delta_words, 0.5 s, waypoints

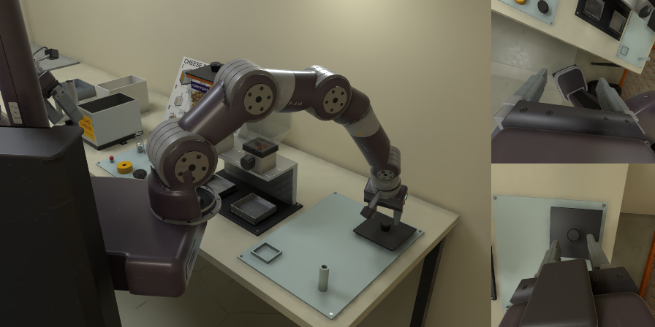R 354 718 997, 21 91 36, 86 0 -50, 52. L -459 454 1067, 42 90 13, 76 -27 -59, 94. Base. Camera 792, -1 49 87, 100 2 0

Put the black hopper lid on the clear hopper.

R right 9 down 36 away 14 tipaway 0 L right 0 tipaway 0
